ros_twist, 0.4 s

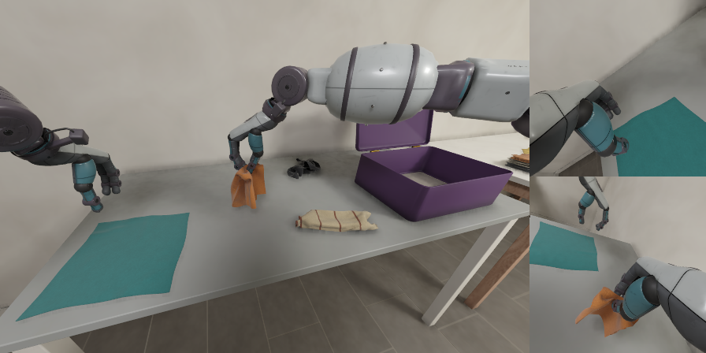R 786 -117 966, 1 1 -100, 62 78 1, 0, tips 22 51 151, 29 71 154, 7 69 153. L 792 258 934, 1 0 -100, -100 6 -1, 56, tips 21 -20 153, 30 -96 155, 5 -96 155. Base. Head -16 28. Camera 280 -25 1208, 85 -24 -47, -28 -96 0

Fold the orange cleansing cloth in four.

right_twist: {linear: {x: -0.028, y: -0.008, z: -0.002}, angular: {x: 0.01, y: 0.01, z: -0.60}}
right_gripper: {position: 0.000}
right_thumb: {thumb_x: 0.000, thumb_y: 0.000, thumb_z: 0.000}
right_index: {index_x: 0.000, index_y: 0.000, index_z: 0.000}
right_middle: {middle_x: 0.000, middle_y: 0.000, middle_z: 0.000}
left_twist: {linear: {x: 0.000, y: 0.000, z: 0.000}, angular: {x: 0.00, y: 0.00, z: 0.00}}
left_gripper: {position: 0.056}
left_thumb: {thumb_x: 0.000, thumb_y: 0.000, thumb_z: 0.000}
left_index: {index_x: 0.000, index_y: 0.000, index_z: 0.000}
left_middle: {middle_x: 0.000, middle_y: 0.000, middle_z: 0.000}
cmd_vel: {linear: {x: 0.000, y: 0.000}, angular: {z: 0.000}}
head: {pan: 0.00, tilt: 0.00}
